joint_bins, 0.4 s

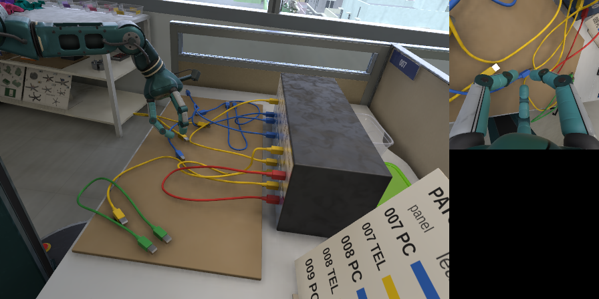R joints 10 -19 109 -2 -56 121, 323 -134 68, 4 -60 -80, -78 -51 35, 24, tips 0 -21 153, 17 10 152, -18 10 152. Torso joints 762. Base. Camera 35 -687 442, 52 64 -57, 81 -59 7

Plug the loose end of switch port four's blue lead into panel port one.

139 142 99 97 151 168 43 128 128 128 128 128 128 128 128 128 128 128 128 128
